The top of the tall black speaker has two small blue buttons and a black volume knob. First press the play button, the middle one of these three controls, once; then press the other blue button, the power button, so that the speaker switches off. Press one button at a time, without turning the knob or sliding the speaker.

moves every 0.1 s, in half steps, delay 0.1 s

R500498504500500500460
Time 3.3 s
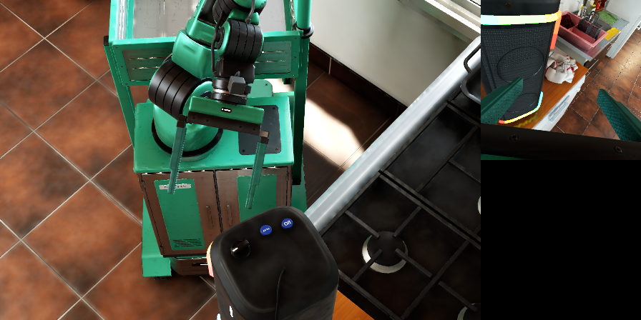C559 R474812421479553418402488517128e502786583

R506478502500496496460
R514448501499488488460
R520422501501480480500
R526402499503476474460
R530392493507476472460
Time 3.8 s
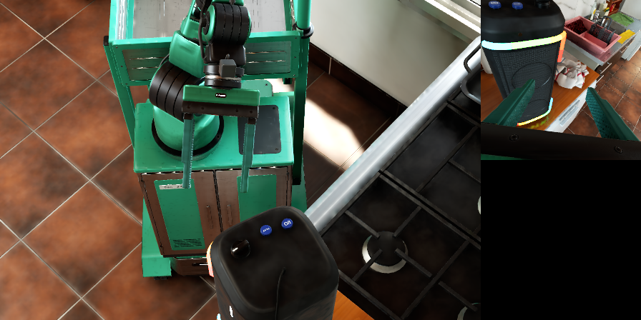C559 R479797420497556417400502505061e488779582

R533390487511476470460
R537398474515478471460
R542406460519482471480
R544428454519488477500
R536452460515494483500
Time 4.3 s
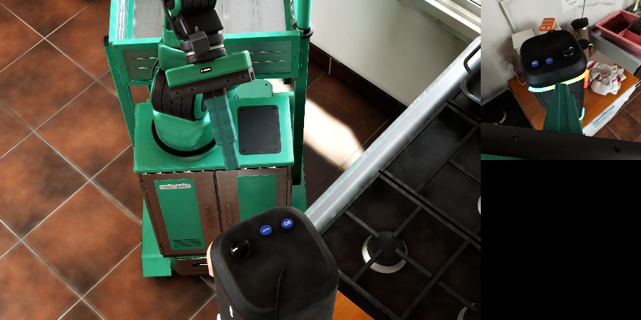C559 R489771412525565428404527491000e461765558

R525472477510498490500
R512486490
R502494500500498498500
hold
hold
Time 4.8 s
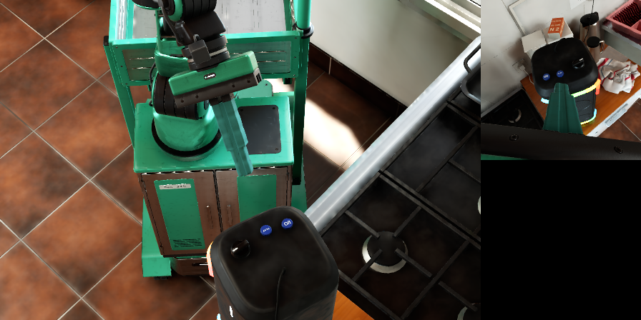C559 R492768408528567431405531491000e457763549

hold
hold
R500496504
R500494506
R500496506
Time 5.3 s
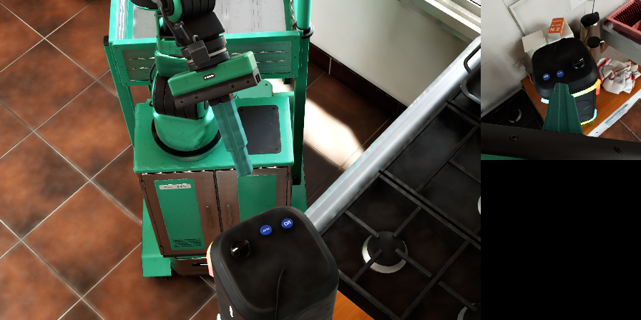C559 R492767409529567431405531491000e457763549

hold
hold
hold
R511502478
R524508449
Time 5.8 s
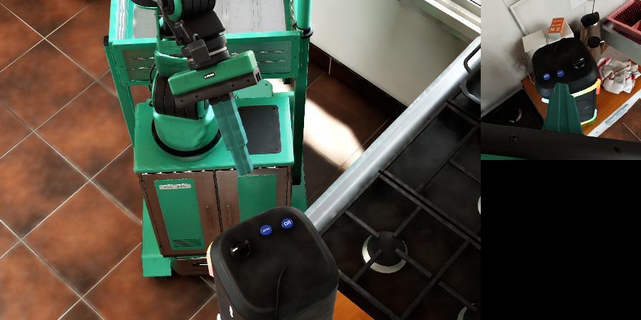C559 R493767407529566431406531491000e457763548

R531520431
R531522435
R526530443
R516536461
R509538482
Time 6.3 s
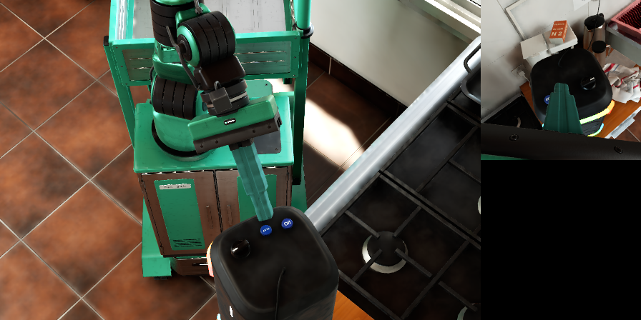C559 R500775390529567432406532491000e457762535

R502538496
R498524504
R500504504
R500480504
R504462506
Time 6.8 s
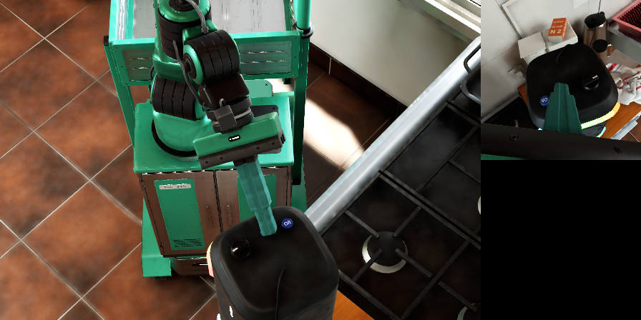C559 R501779389529566431405531491000e457762536

R533472515
R555492522
R543500518
hold
hold
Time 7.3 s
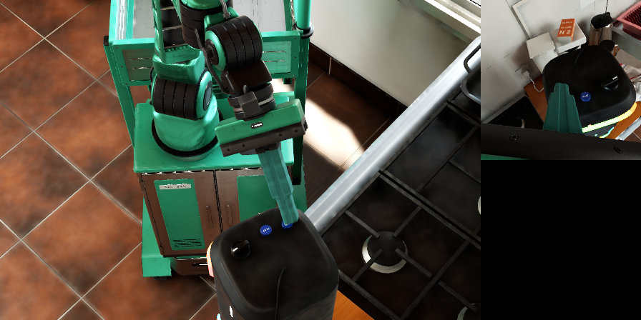C559 R509776392529567431405531491000e458762536

hold
hold
hold
hold
hold
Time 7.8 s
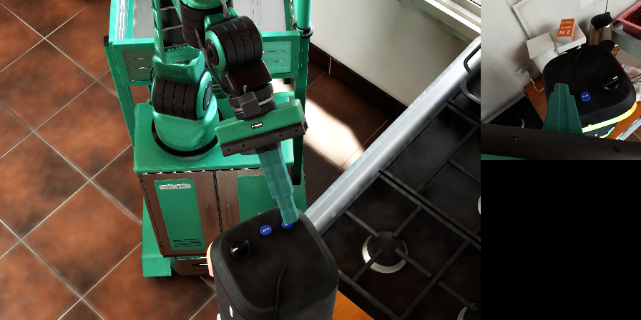C559 R509776392529567431405531491000e458762536

hold
R498516504
R498534504
R498526504
R498504504
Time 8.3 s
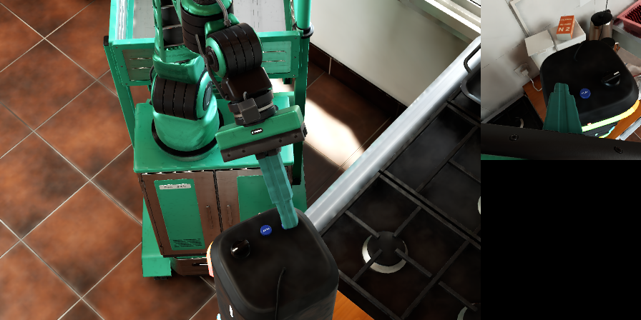C559 R509780392529566431406532491000e458762538

R498482504
R496458506502500500540
R493436520500500500540
R486426537500500500540
R478420559500500500540
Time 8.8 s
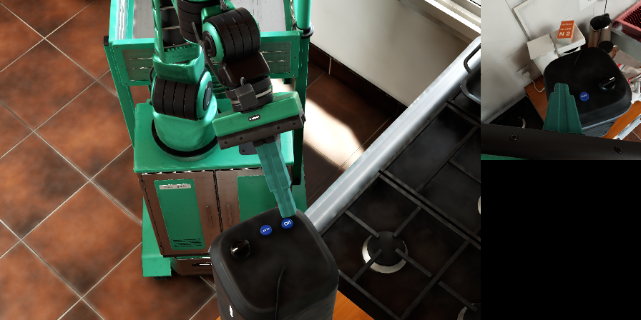C559 R508769396528567431405531491006e458762537

R471426571500500500540
R467430581500500500540
R469448571500500500540
R482470545500498500540
R495490518502498500540
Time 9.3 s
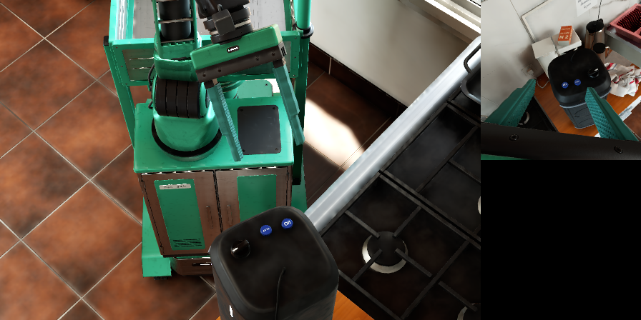C559 R501753413528566430406531491116e455762544

R498500502502500500512
R500498504
hold
hold
hold
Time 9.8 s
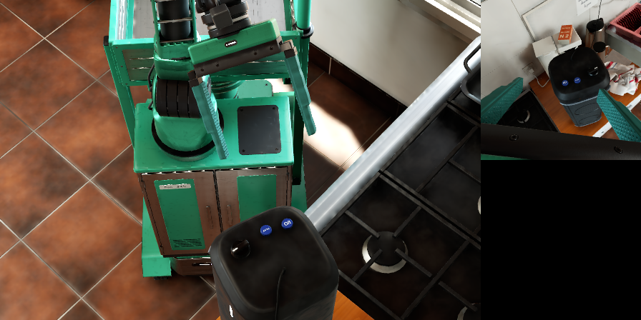C559 R501754412529567431406532491128e455762543

hold
hold
hold
hold
hold
